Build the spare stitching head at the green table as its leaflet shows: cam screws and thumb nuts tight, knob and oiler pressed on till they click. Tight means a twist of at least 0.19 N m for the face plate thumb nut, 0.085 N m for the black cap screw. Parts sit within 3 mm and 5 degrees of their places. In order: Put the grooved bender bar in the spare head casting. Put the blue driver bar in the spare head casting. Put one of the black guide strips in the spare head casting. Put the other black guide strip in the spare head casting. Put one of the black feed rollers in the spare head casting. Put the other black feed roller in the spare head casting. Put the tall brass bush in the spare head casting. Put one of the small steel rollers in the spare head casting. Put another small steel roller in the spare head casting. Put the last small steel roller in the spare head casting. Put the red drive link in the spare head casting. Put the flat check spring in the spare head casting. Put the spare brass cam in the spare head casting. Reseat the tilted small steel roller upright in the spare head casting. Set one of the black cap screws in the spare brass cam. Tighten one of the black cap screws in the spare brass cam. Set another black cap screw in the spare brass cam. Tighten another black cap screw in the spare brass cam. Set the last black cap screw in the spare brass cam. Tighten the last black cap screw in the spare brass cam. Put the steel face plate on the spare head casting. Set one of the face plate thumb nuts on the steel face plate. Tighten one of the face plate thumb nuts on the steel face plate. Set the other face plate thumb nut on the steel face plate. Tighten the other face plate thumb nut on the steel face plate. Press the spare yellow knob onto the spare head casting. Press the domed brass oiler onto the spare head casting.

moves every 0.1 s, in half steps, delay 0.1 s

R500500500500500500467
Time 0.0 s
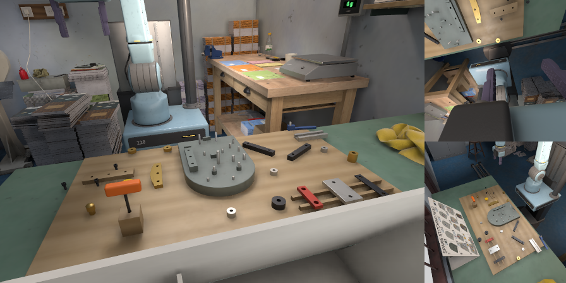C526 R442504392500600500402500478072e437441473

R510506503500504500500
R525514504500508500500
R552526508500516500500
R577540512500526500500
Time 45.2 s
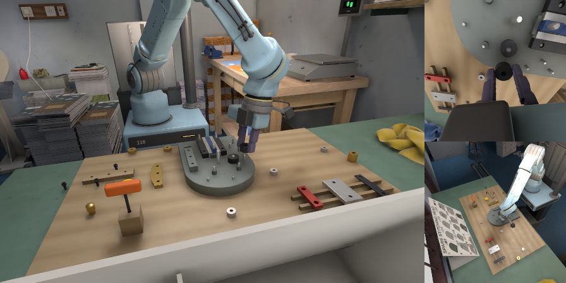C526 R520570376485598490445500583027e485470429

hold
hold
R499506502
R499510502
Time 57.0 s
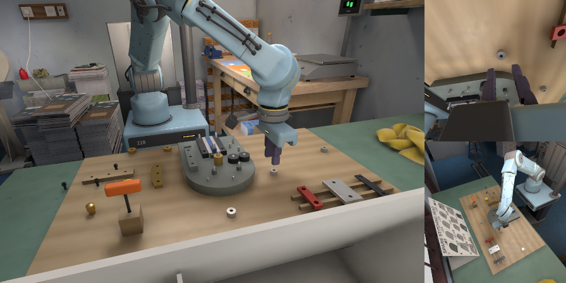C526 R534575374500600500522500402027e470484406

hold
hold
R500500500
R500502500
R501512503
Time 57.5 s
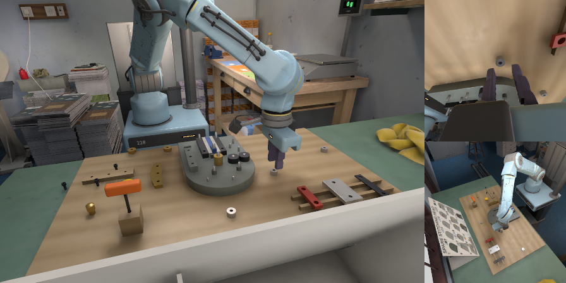C526 R535577374500600500522500402027e471485405

R501522503
R502526501
R500526500
R500520500
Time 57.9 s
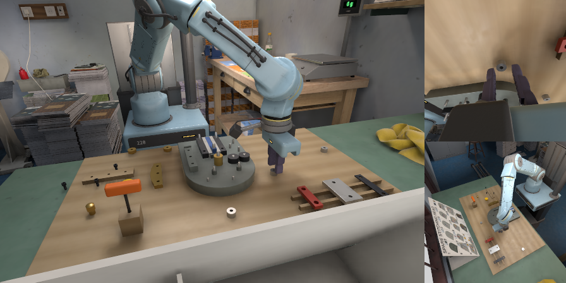C526 R535580374500600500522500402027e472487404

R500514500
hold
hold
hold
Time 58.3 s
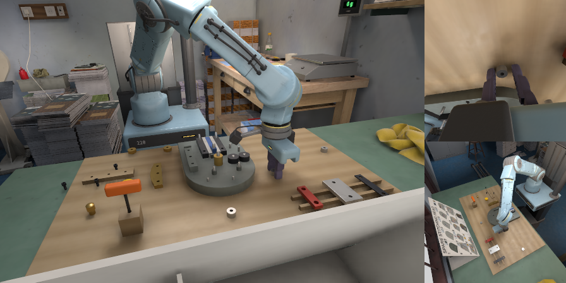C526 R535584374500600500522500402027e473488403

R501500498500500500473
hold
hold
hold
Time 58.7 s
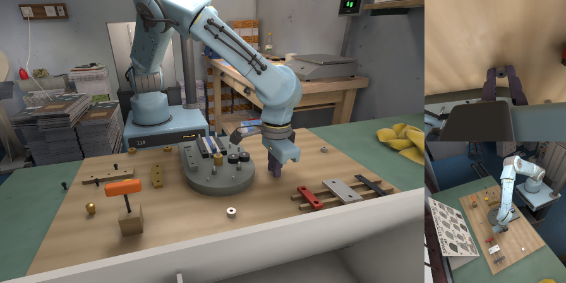C526 R535584374500600500522500402017e473489403

hold
hold
R497494501
R496482504
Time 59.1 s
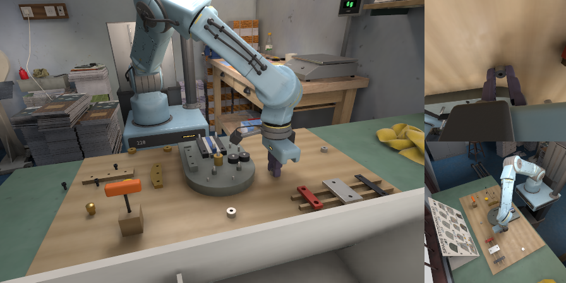C526 R535584374500600500522500402017e473489403

R483464516e477470511
R464442536e457444523
R442440554
R428454569
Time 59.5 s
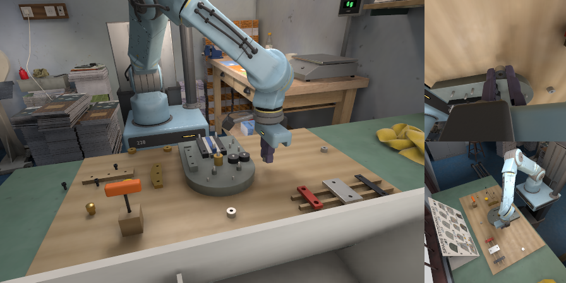C526 R529574379500600499522499402017e468482406

R422474575
R422490575
R437504560
R463512533
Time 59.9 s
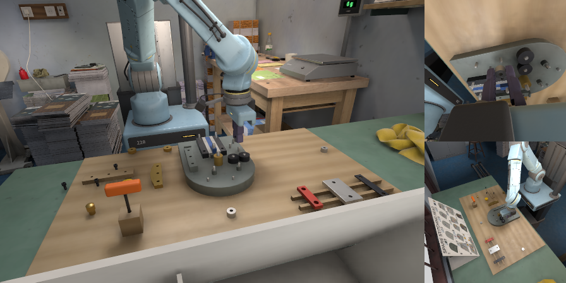C526 R513570395500600499522499402017e456467417

R487514513
hold
hold
hold
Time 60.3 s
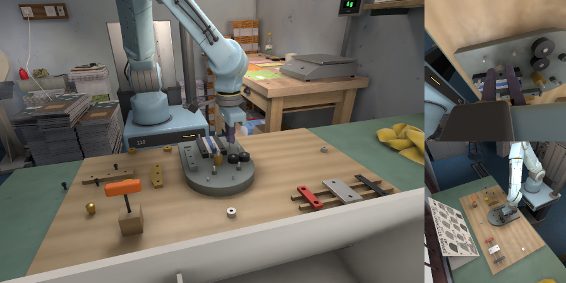C526 R510572398500600500522500402017e454465418

R501506498
R501512498
R501512498
R500510500
R500516500
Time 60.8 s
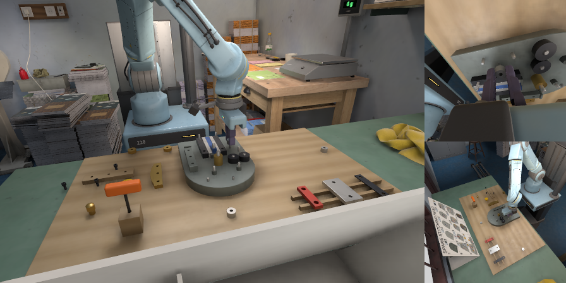C526 R510574398500600500522500402017e455466417

R500520500
R500516500
R500508500
hold
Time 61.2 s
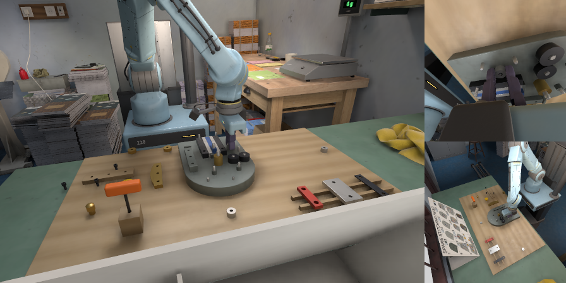C526 R510577398500600500522500402017e457467416

hold
R500502500500500500510
R500502500500500500506
hold
hold
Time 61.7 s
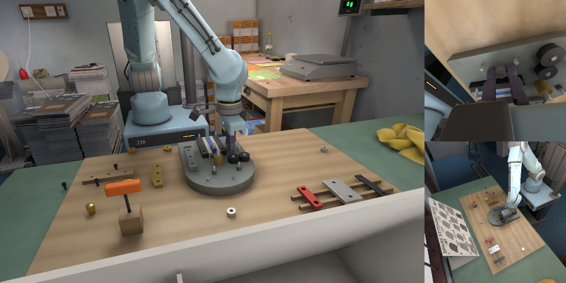C526 R510577398500600500522500402023e457467416

hold
hold
R500490500
R500478496
R498468477500504500500
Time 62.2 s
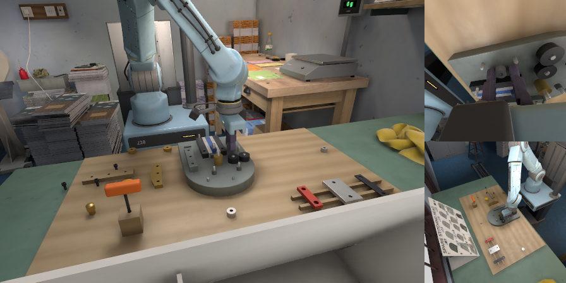C526 R510576398500600500522500402023e457467416

R499464448500508500500
R497472411498514499500
R495484394500518500500
R493494385500520500500
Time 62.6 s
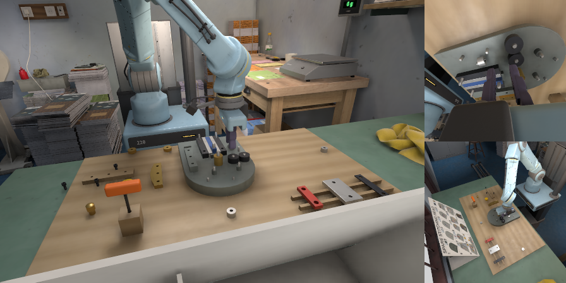C526 R509569385500600500514500401023e453467415

R494504383500520500500
R494512383500520500500e502558447
R494518383498520499500e506564447
R493524389498520499500e513568451
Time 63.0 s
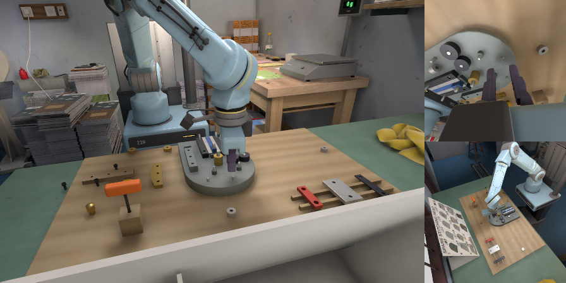C526 R508571359500600501499501400023e453477405

R496526402499518502500e518568455
R497524434499512502500e515550470
R497520465498506499500
R499510488498502499500
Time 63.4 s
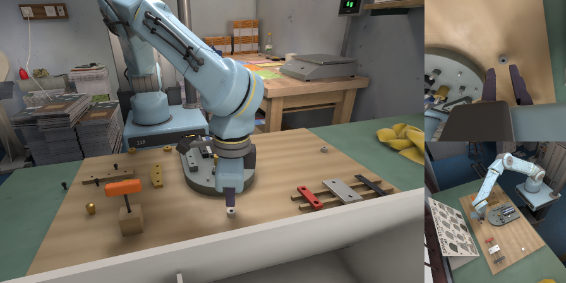C526 R507576341499600500488500401023e456491396

hold
hold
hold
R502512501
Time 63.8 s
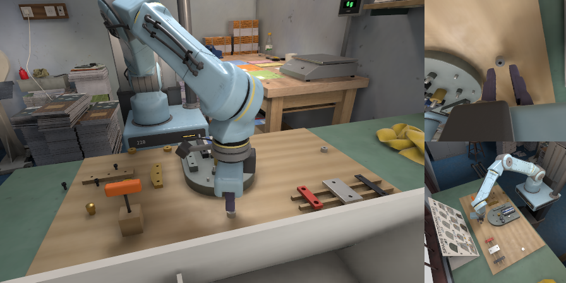C526 R507576340500600500487500401023e456492395

R503522504
R501528503
R500526500
R501522498
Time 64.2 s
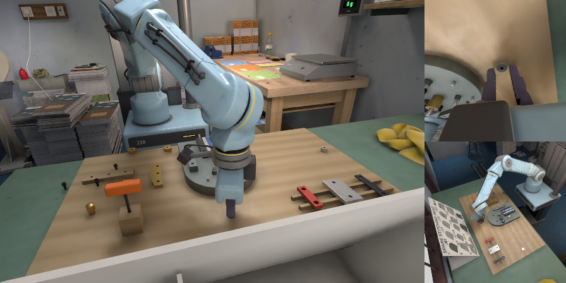C526 R507581340500600500488500401023e457494394

R501514498
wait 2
R500500500
hold
R500500500501500498477
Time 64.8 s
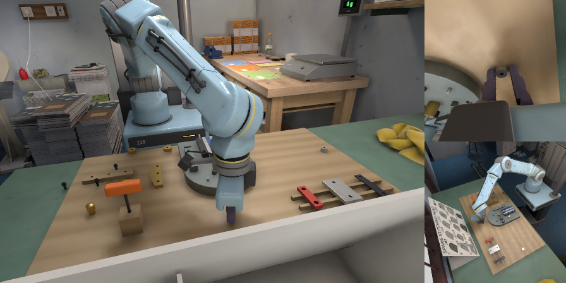C526 R507584340500600500487500401023e457496393

hold
hold
hold
hold
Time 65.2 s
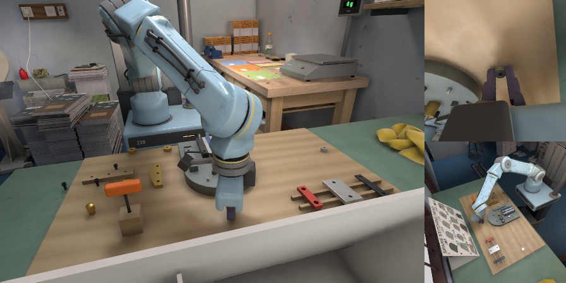C526 R507584340500600500488500401016e457496393

R499492502
R501480507500504500500
R506462528500518500500
R512450553500532500500
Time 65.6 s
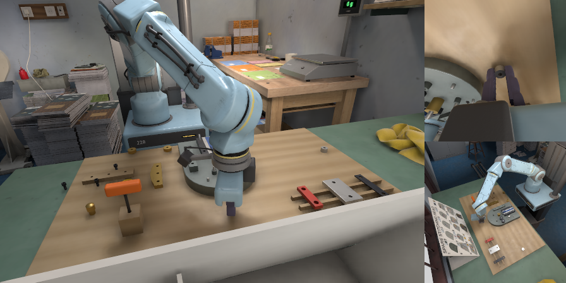C526 R507581341501600500484500401016e457494394

R517448578499544502500
R521458593502552501500
R523470601502558501500
R521478605500562500500
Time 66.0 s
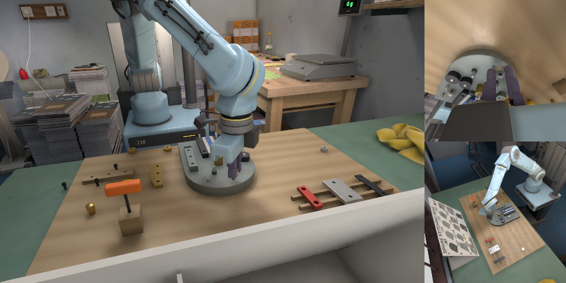C526 R511571359500600500451500413016e458480404

R522488607500562500500
R521496605502562501500
R521506596502556501500e525468548
R518510580502548501500e523478538
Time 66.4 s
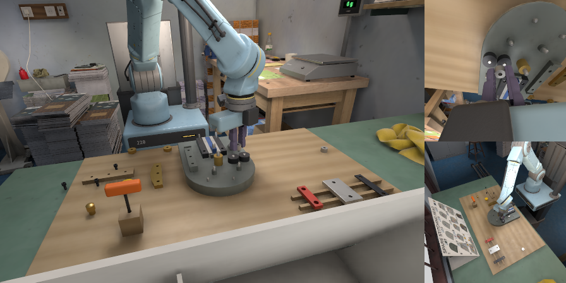C526 R516569382500600499417500444016e463468418

R510514552500532500500e518490522
R506514523500514500500e512500508
R502510505
hold
